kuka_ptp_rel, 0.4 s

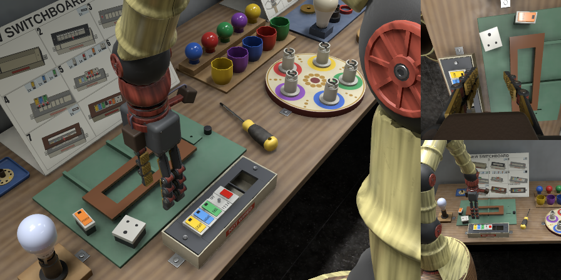R joints 13 12 41 98 -1 28 -103, 507 -109 871, 0 -1 -100, 100 2 0, 57. Torso joints 248. Camera 27 243 1533, 51 -52 -68, -72 -69 -1

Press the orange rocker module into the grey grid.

PTP_REL {A1 -8.97, A2 4.85, A3 -2.19, A4 -6.13, A5 -0.62, A6 3.48, A7 12.43}
